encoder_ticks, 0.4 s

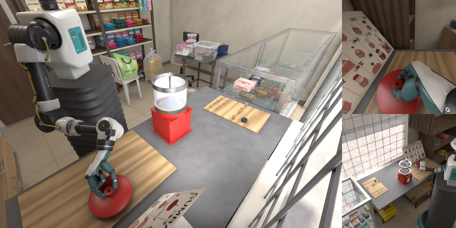R joints -1 21 92 -35 -87 146, 390 -517 53, 55 -43 -71, -62 -79 0, 16, tips 15 25 124, 15 67 125, 6 43 65, -10 41 58, -21 40 53. Torso joints 432. Base. Camera 664 -738 584, -15 78 -61, 99 17 -3
2039,2284,3097,1654,1056,3706,16,15,25,124,15,67,125,6,43,65,-10,41,58,-21,40,53,432,0,0,2048

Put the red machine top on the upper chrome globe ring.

2004,2332,3284,1726,1044,3547,1,17,42,119,18,49,120,6,45,63,-10,43,56,-21,41,51,432,0,0,2048
